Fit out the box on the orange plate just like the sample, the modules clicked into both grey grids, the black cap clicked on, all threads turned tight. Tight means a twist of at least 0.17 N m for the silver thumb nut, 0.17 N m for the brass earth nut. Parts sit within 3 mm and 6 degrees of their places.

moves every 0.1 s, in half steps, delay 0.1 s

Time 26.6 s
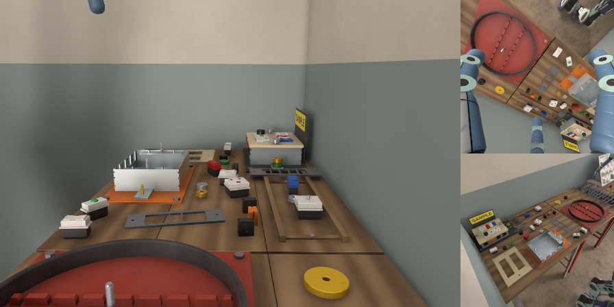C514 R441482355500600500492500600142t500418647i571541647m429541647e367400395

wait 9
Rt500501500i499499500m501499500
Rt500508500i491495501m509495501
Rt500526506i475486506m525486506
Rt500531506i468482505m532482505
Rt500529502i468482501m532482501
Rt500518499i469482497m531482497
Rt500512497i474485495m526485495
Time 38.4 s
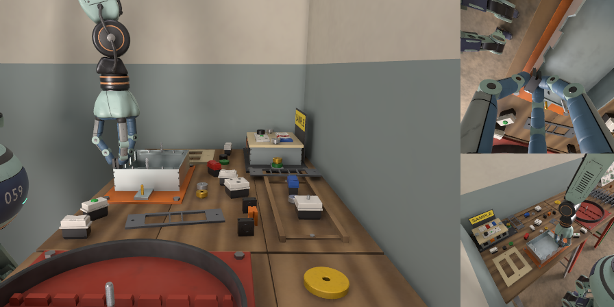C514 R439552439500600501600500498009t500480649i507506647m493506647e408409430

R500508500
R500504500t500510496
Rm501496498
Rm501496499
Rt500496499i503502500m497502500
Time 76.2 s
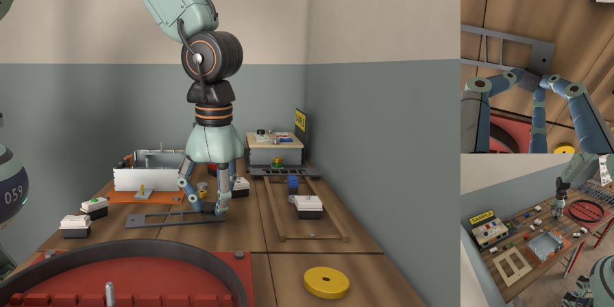C514 R497560389501599511599500488018t500469648i509506648m494507648e438437402

R548504444500482500500
R534510460498488499500
R520516477498492499500
R508512491
hold
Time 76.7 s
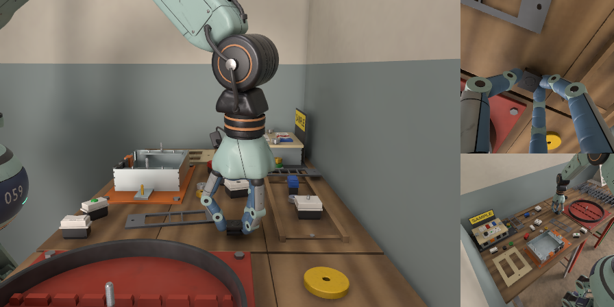C514 R505563380500599511600501499018t500469648i509506648m494507648e443446396

hold
R500498500
R500500500
R500506500
R500512500
R500512500
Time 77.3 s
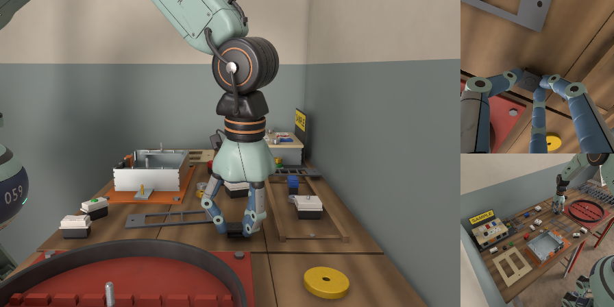C514 R505564380500599510600500499018t500469648i509506648m494507648e443446396

R500512500
R500508500
hold
Rt500504497m500497499
hold
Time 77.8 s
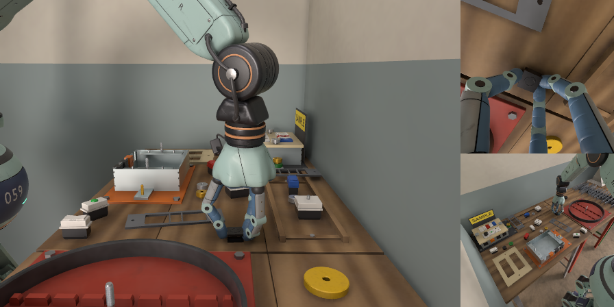C514 R505565380500599510600500499018t500469648i509506648m494507647e443447396

Rt500495499i503502500m497502500
Rt500492500i502503500
Rt500490501i502504500m497503500
Rt500489501i502503500
Rt500490500i503502500m497502500
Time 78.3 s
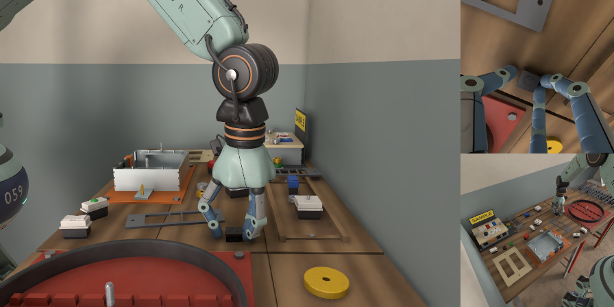C514 R505566380500599510600500499029t500457648i511508647m493508646e443447396

Rt500491500i504501500m497502500
Rt500493499m497501500
Rt500499500i503501500m496501500
Rt500503500i503502500
Ri503502500m496501500
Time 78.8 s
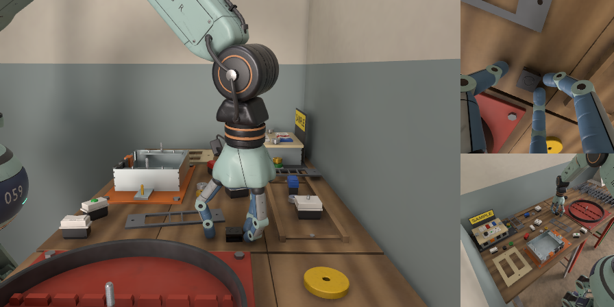C514 R505566380500599510600500499040t500450647i516510647m489510645e443447396

Ri504502500
Rt500501500i504502500m496502500
Ri504502500m495503501
R500498500i506504501m487509503
R504486500i505503501m481513503
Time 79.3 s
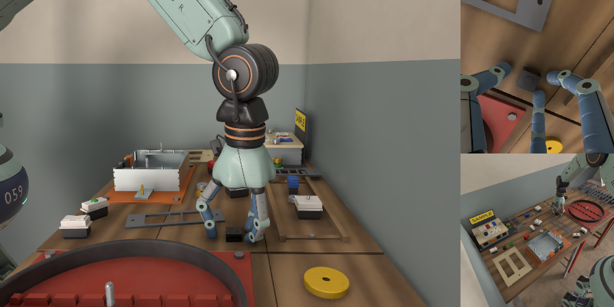C514 R505565380500599510600500499047t500452647i521513647m483513646e443447396

R504474500497496501500m476516503
R500470500488476509500t500501500i502501500m489506501
R493472501476454518500t500502499i502500499m502496499
R492482502470442524500m509491498
R495490502469440526500m508492498
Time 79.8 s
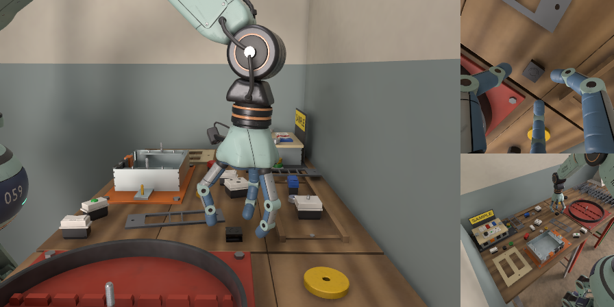C514 R504559379488599494596513526059t500454647i525515647m469520648e444446402

R496496503468440523500t500501500
R498498503468440523500
R495500504468440523500
R495498504468442523500
R496498507468440523500
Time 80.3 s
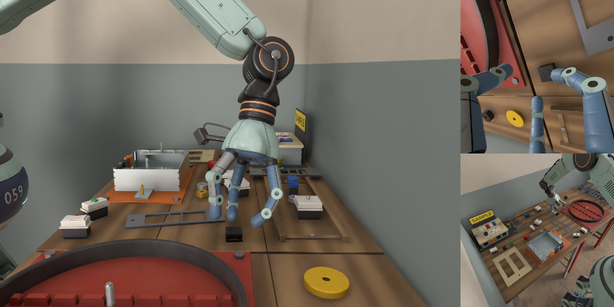C514 R503558379481588457563545563055t500455647i526515647m474516647e447448413

R495500509468440523500
R493500508468442523500
R493500508468442523500
R493504508468440523500
R495506509471444523500
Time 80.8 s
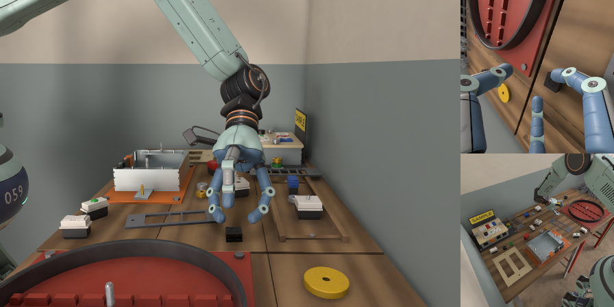C514 R502557380497568427512573567055t500455647i526515647m474516647e448449424

R497504505480466514500
R499502502493488505500
hold
hold
Rt500511500
